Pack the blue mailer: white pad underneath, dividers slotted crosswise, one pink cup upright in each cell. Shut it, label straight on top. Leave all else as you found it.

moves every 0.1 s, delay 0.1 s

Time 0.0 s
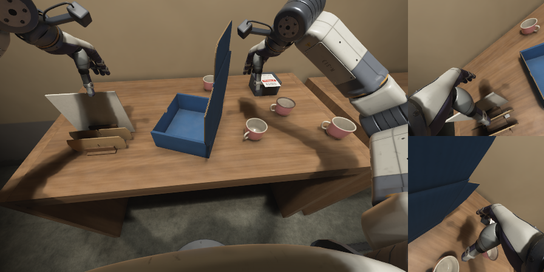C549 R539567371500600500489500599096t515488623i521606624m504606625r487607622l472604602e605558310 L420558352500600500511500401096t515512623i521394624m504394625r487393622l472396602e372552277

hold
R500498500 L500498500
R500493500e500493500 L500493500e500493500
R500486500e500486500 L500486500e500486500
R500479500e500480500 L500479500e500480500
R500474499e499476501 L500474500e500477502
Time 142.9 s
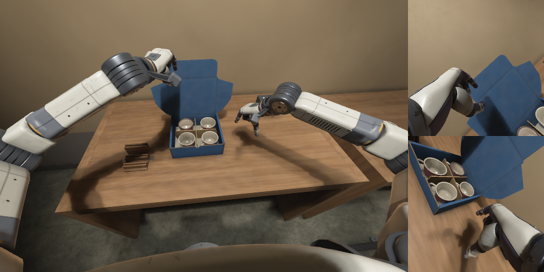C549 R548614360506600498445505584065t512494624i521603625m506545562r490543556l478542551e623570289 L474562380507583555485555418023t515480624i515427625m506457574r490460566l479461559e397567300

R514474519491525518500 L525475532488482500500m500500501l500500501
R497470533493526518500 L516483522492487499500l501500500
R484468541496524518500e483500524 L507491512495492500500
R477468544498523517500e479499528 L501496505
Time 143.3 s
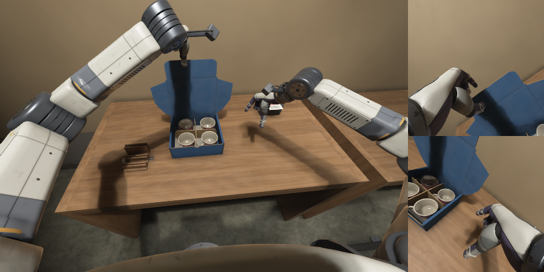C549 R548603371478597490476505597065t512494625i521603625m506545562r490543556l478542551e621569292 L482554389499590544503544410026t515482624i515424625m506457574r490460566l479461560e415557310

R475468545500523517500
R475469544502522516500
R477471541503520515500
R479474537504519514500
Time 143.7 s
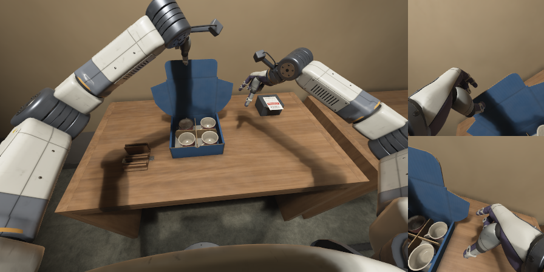C549 R537590389455589501506502600065t512494625i521603625m506545562r490543556l478542551e611569303 L482554390498590544503544410026t515482624i515424625m506457574r490460566l479461560e416556310

R483480529503515511500
R488486520503510507500
R494492511502505503500
hold
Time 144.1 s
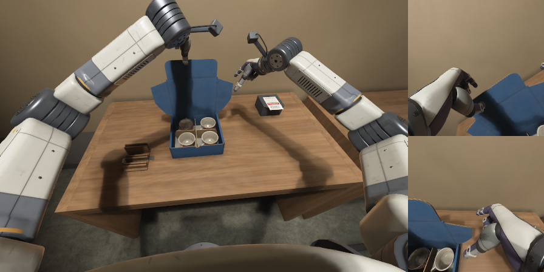C549 R532583399446583512521500598065t512494625i521603625m506545562r490543556l478542551e605569308 L482554390498590544503544410026t515482624i515424625m506457574r490460566l479461560e416556310

R500499501500501501500
R500501499
R500501499500500500500
Rt503504500i495496501m500499512r500498510l501497509 L500501501i500501500
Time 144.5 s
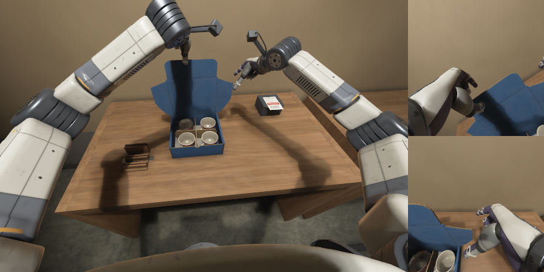C549 R532583399445583512522500598065t512494625i521603625m506545562r490543556l478542551e605569308 L481554390498590544503544410026t515482624i515424625m506457574r490460566l479461560e416556310

Rt503510500i495489501 L500506504t500496500i500505499m500500499
Rt502510500i496488500 L501512507t500497500i500503500m500499500
Rt501509499 L501517509t500495500i500505500m500500499e499507499
Rt500511500i499497498 L500519510t500501500i500499500m500500501e499507499
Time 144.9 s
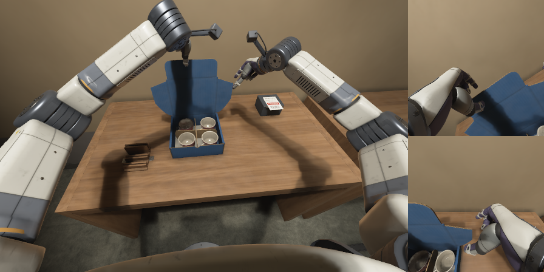C549 R532583399445583512522500598046t515506625i515590626m506544574r490541566l479539559e605569308 L482558392498590544503544410021t515478624i515428625m506456574r490460566l479461560e417558310

Rt500512500i500492499 L499518509t500495499i500505499m500500499l500500499
Rt500510500i500489500 L500515507t500501500i500499500m500500501l500499500
Rt500502500i500488500 L500509504r500500501l500500501
Rt500501500i500495500 Lm500500501l500500501
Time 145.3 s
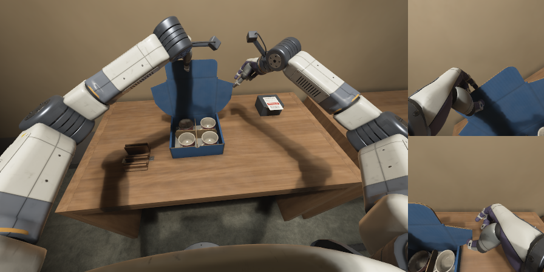C549 R532583399445583512522500598029t515517625i515579625m506544574r490541566l479539560e605569308 L482564395498590543503543410020t515478624i516429625m506457574r490460566l479461560e417561310

Rt500498500i500499500 L500500500
Rt500505499i500495499m500500499r500500499l500500499
Rt500502500i500498500m500499500r500499500l501500500
Rt500505500i500495500m500500499l501500500 L500500500500501500500t500495500i500504500
Rt500499500i500501500m500500501r500500501l500500501
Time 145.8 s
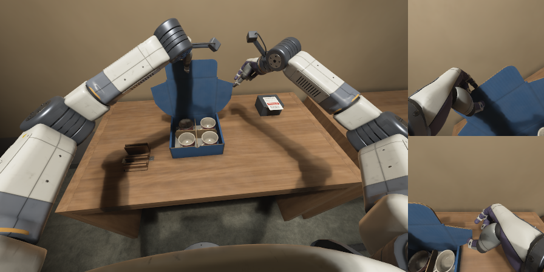C549 R532583399445583512522500598025t515519624i515575625m506543574r490540566l479539559e605569308 L482564395498590544503544410021t515478624i516428625m506457575r490460566l479461560e417561310

Ri500501500 Li500504500
Lt500497500i500504500
Lt500497500i500504500
Lt500497500i500504500
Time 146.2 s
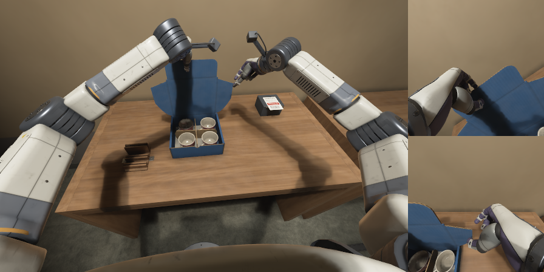C549 R532583399445583512522500598026t515518624i515575625m506544575r490540566l479539560e605569308 L482564395498590544502544410013t515473624i516433625m506457575r490460566l479461560e416561310

Lt500497500i500504500
Lt500497500i500504500
Lt500497500i500505500
Lt500497500i500505500
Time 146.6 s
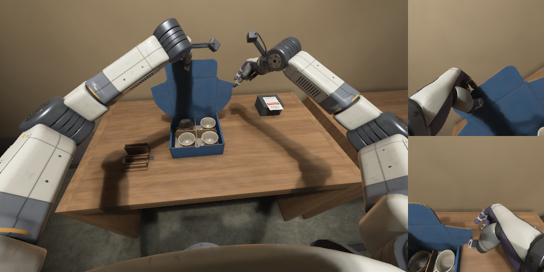C549 R532583399445583512522500598026t515518624i515575625m506544575r490540566l479539560e605569308 L482564395498590544503544410007t515469624i516438625m506457575r490460566l479461560e416561310

Lt499497500i500505500
Lt499496500i500505500
Lt500496500i501505500
Lt500496500i501505499
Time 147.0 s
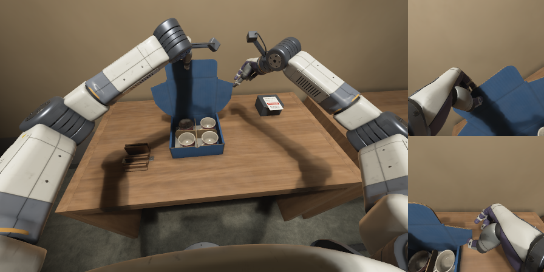C549 R532583399445583512522500598026t515518624i515575625m506544575r490540566l479539560e605569308 L482564395498590544503544410000t515465624i516444626m506457575r490460566l479461560e416561310

Lt500498500i500503500
Lt501493498i501508497m500500499r500500499l500500499
Lt502484494i503517493m500500497r500500497l501500497
Lt503477490i505522489
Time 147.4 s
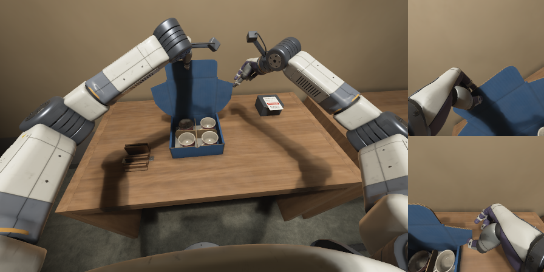C549 R532583399445583512522500598026t515518624i515575625m506544575r490540566l479539560e605569308 L482564395498590543503544410000t515464624i517448625m506457574r490460566l479461559e416561310

L500500499501500500500i504519491m500500497r500500497l501500497
L501500497503500500500t502478491i504519491m500500497r500500497l501500497
L501501493506500500500m500500497r500500497
L501502489510500500500m500500497r500500497l500500498
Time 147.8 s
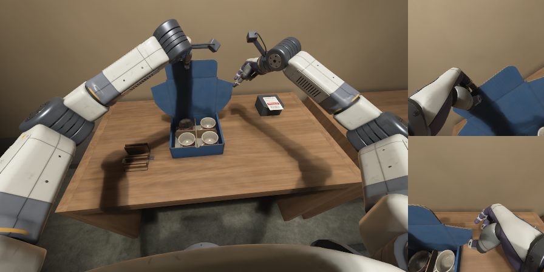C549 R532583399445583512522500598026t515518624i515575625m506544575r490540566l479539560e605569308 L482565394498589546503546411000t515462624i517449625m506456570r490460562l479461555e415562309

L501504486513500500500
L501507483516500501500m500500497r500499497l500500498
L502512481518500501500
L501516482519500501500m500500497l500499498e486523489
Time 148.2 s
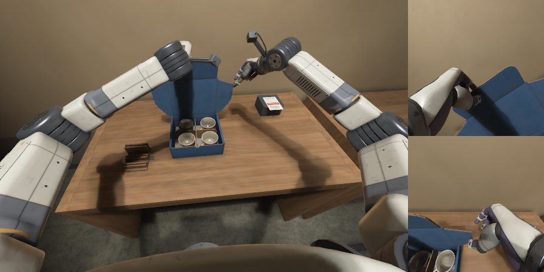C549 R532583399445583512522500598026t515518624i515575625m506544575r490540566l479539560e605569308 L482565389498579562502562421000t515462624i517449625m506456566r491460558l479461553e410570307

L501521484519500501500e487525488
L501525488519500501500t503480492i504521490m500499498r499499499l500499499e491527488
L500528491518500500500e494530487
L500531494518500501500t502485494m500499499r500499499l500499499e496529487
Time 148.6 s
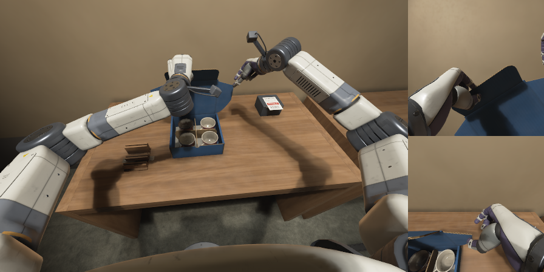C549 R532583399445583512522500598026t515518624i515575625m506544575r490540566l479539560e605569309 L483569383497558581502581442000t515458622i516446626m506456564r490459557l479460552e406579303

L500530497517500501500e498525489
L500526500514500501500
L500521501510500501500r499498499l500499500
L500515502507500501500
